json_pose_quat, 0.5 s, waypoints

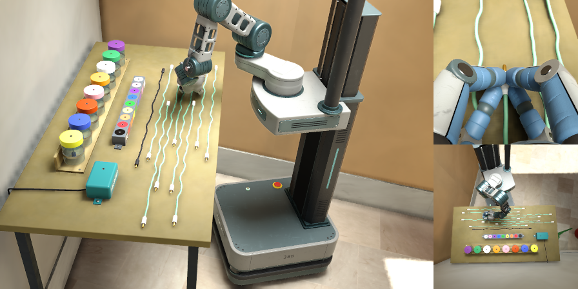R 354 -232 29, -27 -75 -60, -52 64 -56, 9, tips 0 -12 156, 11 0 156, 0 17 158, -19 0 158. Base. Camera 729 1456 1049, -22 -76 -61, -97 23 6
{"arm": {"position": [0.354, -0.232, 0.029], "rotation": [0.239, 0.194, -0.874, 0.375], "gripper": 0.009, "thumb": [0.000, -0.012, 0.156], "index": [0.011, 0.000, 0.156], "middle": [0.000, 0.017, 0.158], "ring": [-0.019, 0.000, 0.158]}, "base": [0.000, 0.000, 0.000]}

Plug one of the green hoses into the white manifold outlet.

{"arm": {"position": [0.354, -0.232, 0.031], "rotation": [0.239, 0.194, -0.875, 0.374], "gripper": 0.026, "thumb": [0.000, -0.023, 0.157], "index": [0.023, 0.000, 0.157], "middle": [0.000, 0.023, 0.157], "ring": [-0.024, 0.000, 0.157]}}
